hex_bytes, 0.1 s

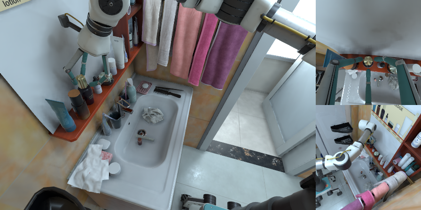R -225 365 424, -45 89 8, 59 22 78, 41, tips 0 -27 200, 23 14 200, -23 13 200. Base. Camera 895, 5 75 66, 100 -6 0

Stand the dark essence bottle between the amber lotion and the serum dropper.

802800771800800800C36800800800800800800800800800800800800
